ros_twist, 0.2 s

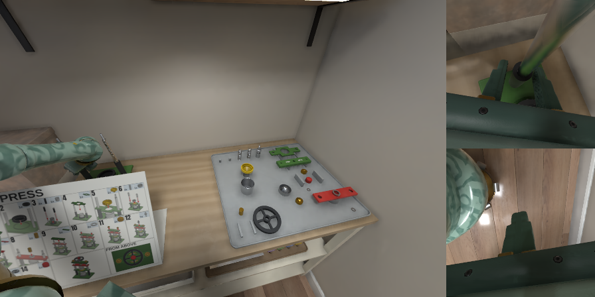R 151 -289 466, 19 -5 -98, 66 -73 17, 0. L 368 791 928, -3 70 -71, 100 5 0, 36. Base. Head 20 38. Camera 137 30 1417, 74 27 -61, 34 -94 0

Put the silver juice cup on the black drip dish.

right_twist: {linear: {x: 0.000, y: 0.000, z: 0.000}, angular: {x: 0.00, y: 0.00, z: 0.00}}
right_gripper: {position: 0.000}
left_twist: {linear: {x: -0.001, y: -0.024, z: 0.041}, angular: {x: -0.02, y: -0.01, z: 0.02}}
left_gripper: {position: 0.036}
cmd_vel: {linear: {x: 0.000, y: 0.000}, angular: {z: 0.00}}
head: {pan: 0.00, tilt: 0.00}
